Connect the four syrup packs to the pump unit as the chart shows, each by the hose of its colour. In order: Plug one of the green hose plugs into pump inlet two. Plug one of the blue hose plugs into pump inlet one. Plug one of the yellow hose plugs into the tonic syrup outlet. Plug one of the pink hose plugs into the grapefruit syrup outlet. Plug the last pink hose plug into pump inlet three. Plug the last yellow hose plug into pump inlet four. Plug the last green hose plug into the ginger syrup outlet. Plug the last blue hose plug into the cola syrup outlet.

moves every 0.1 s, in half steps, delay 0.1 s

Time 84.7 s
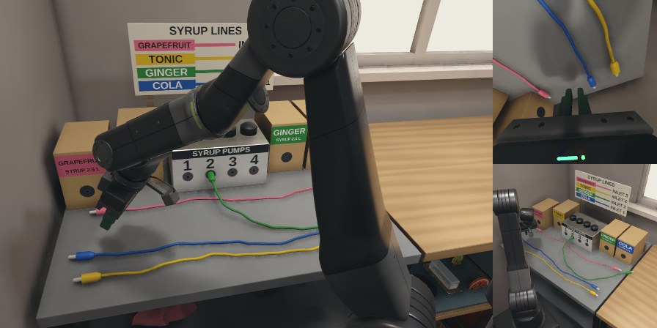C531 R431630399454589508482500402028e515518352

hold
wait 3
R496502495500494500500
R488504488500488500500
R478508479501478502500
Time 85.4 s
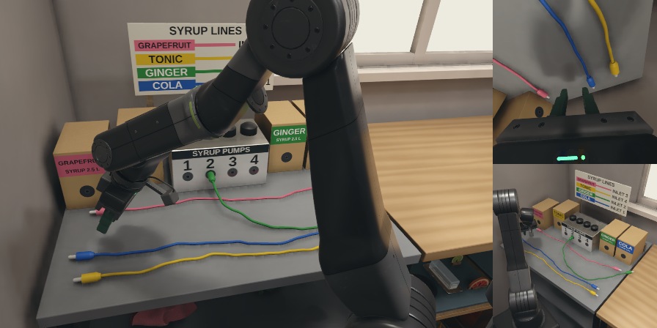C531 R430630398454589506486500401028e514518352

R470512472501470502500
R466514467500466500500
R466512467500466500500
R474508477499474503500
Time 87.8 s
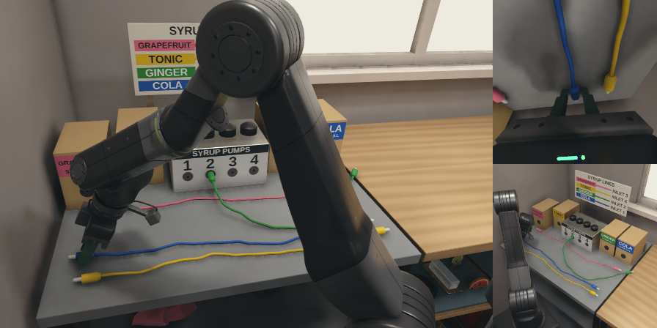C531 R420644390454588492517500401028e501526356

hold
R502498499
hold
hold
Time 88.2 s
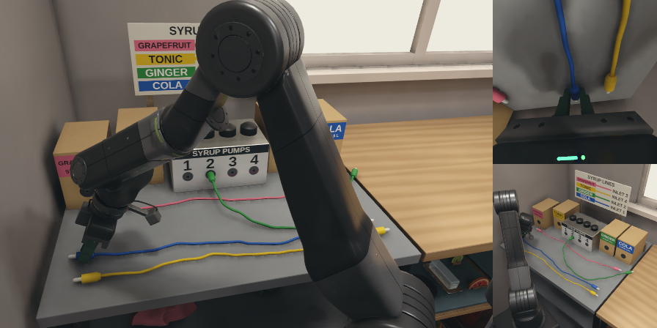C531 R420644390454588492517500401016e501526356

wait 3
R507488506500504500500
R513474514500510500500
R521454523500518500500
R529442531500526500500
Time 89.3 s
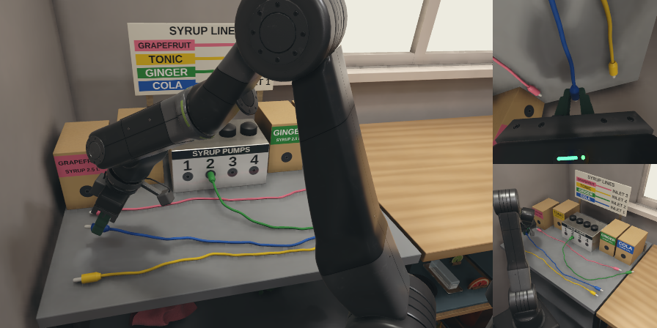C531 R429630400453588506487499401016e514518353

R544496544502538499500
R546496543500538500500
R546496545500540500500
R547498547500540500500
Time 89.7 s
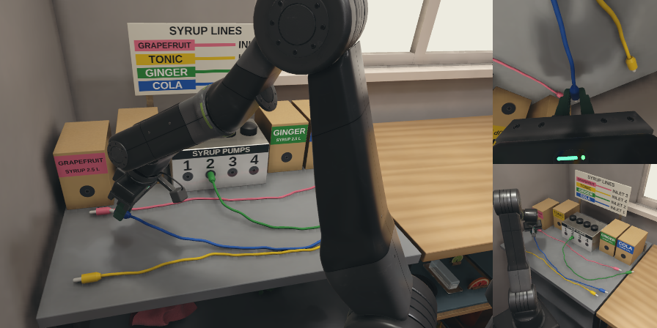C531 R439629410457588519459499409017e518517353

R546498545502540499500
R546496545502540499500
R546496543500538500500
R548496544500538500500
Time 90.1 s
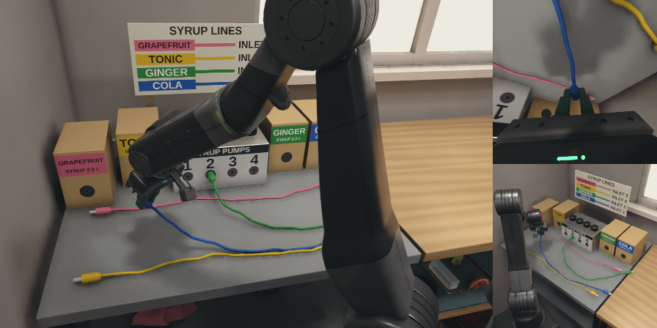C531 R449629420465588531434500425017e520516355

R548496544500540500500
R548496544502540499500
R546500545502540499500
R546506545500538500500
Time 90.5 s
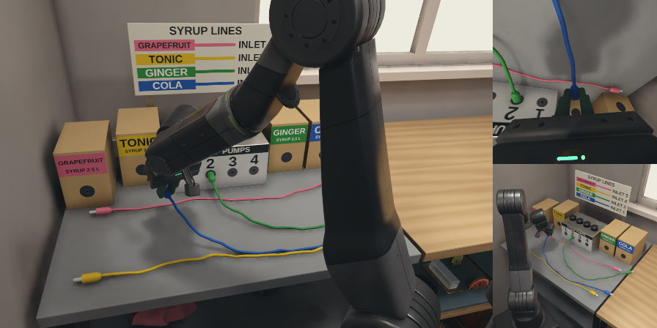C531 R459629430475588540415500447017e521517357

R545516546500536500500
R540522546500534500500
R529520535500526500500
R519512522502516499500
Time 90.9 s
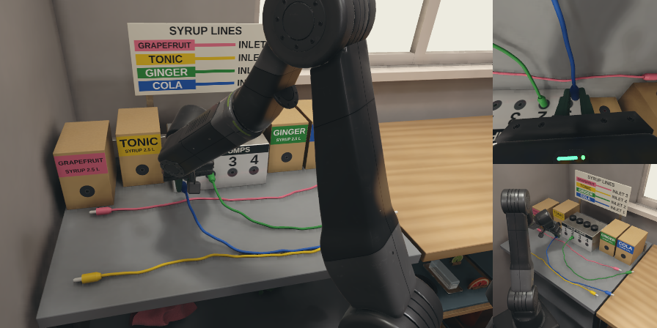C531 R467632440486589544404500471017e519519363

R509506509
R505500502
hold
hold
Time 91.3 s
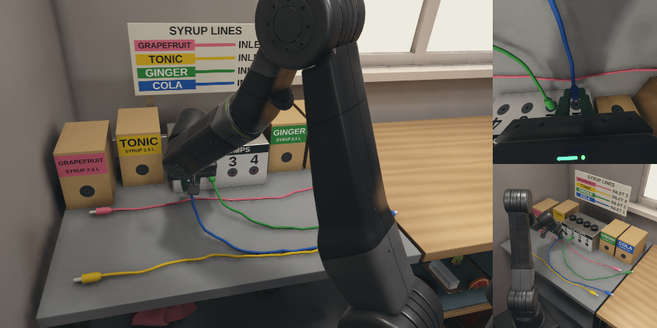C531 R469634442489588546403501476017e518519364

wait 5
R498500510499502503500
R495500518
R496500520
R498498516
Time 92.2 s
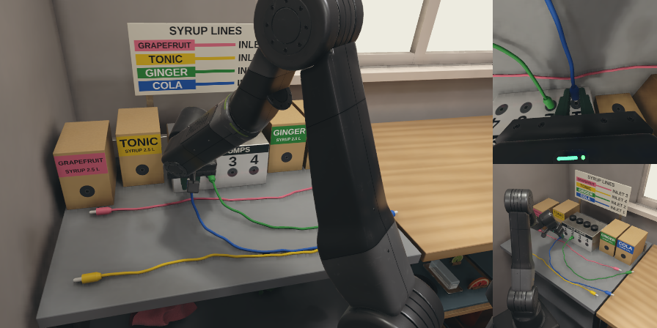C531 R468634444488588545403499476017e517520366

R499498513
R499498512
R498498514
R497498519
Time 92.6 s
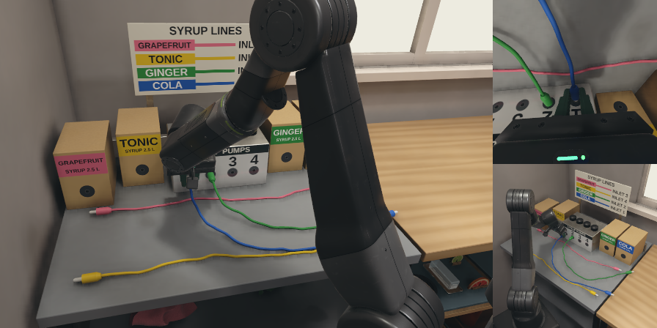C531 R467634447489589545403499476017e516521367

R495498524
R495498522
R496498520
hold
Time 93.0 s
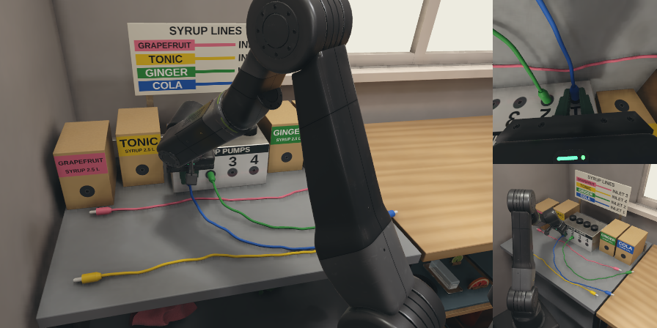C531 R467634450489589544403500476017e515522369

hold
R499498503
R501498497
R502498495
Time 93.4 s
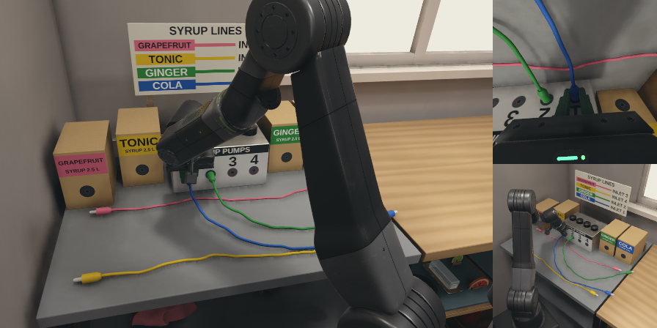C531 R467634450489589545403500476016e515522369

hold
R503498497
hold
R503498497500500500512
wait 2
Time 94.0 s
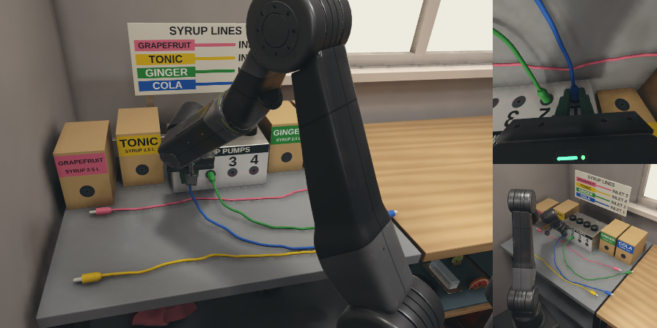C531 R467634450488588545403500476016e515522368

hold
R501498497
hold
hold
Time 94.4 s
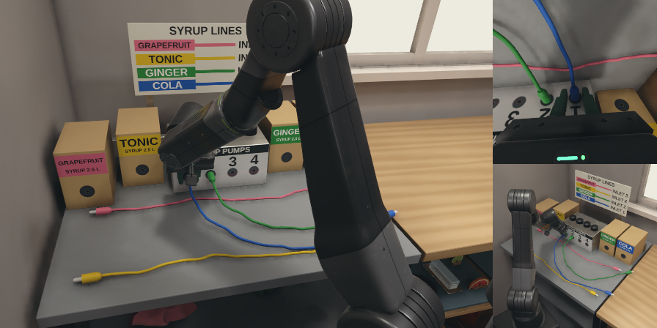C531 R467634450489588545403500476028e515522368

hold
R504486494
R503476488
R499468474500494500500
R494466461500486500500
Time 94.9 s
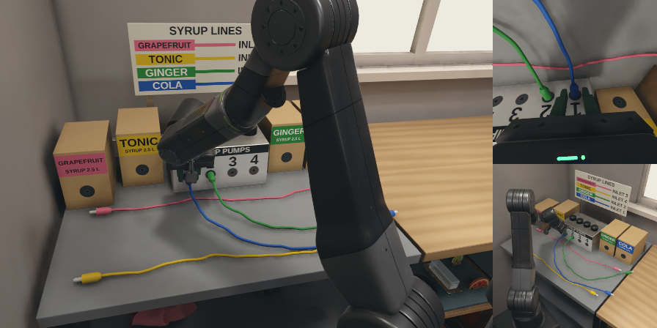C531 R467630447488588545403500475028e518520365

R483474453500476500500
R474488448500468500500
R469498446500462500500
R468498444500462500500
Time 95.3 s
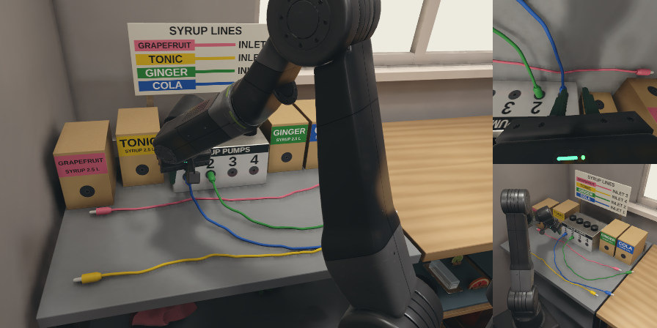C531 R461627436478588542411500454028e521517359

R468500444500462500500
R468500444498462501500
R470500443498462501500
R470498443500462500500
